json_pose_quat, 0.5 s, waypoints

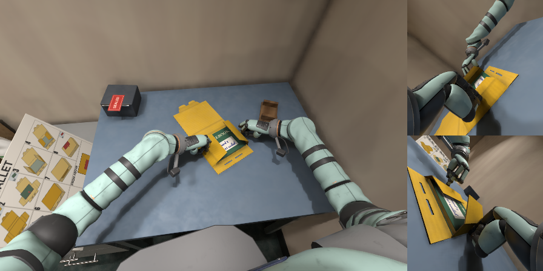R 472 -301 792, 32 34 -88, 58 67 47, 0, tips 18 37 68, 14 43 105, 5 37 62. L 431 -145 808, 7 -37 -93, -18 91 -38, 0, tips 18 -37 68, 14 -40 105, 5 -37 62. Base. Head -17 50. Camera 113 -24 1390, 54 -19 -82, -29 -96 3
{"right": {"position": [0.472, -0.301, 0.792], "rotation": [0.094, 0.343, 0.908, 0.221], "gripper": 0.000, "thumb": [0.018, 0.037, 0.068], "index": [0.014, 0.043, 0.105], "middle": [0.005, 0.037, 0.062]}, "left": {"position": [0.431, -0.145, 0.808], "rotation": [0.018, -0.093, 0.977, -0.192], "gripper": 0.000, "thumb": [0.018, -0.037, 0.068], "index": [0.014, -0.040, 0.105], "middle": [0.005, -0.037, 0.062]}, "base": [0.000, 0.000, 0.000], "head": [-0.296, 0.875]}

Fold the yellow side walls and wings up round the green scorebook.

{"right": {"position": [0.506, -0.241, 0.793], "rotation": [0.065, 0.273, 0.942, 0.184], "index": [0.013, 0.045, 0.106], "middle": [0.005, 0.037, 0.063]}, "left": {"position": [0.401, -0.122, 0.807], "rotation": [0.018, -0.111, 0.979, -0.168], "index": [0.014, -0.046, 0.106]}, "head": [-0.294, 0.874]}
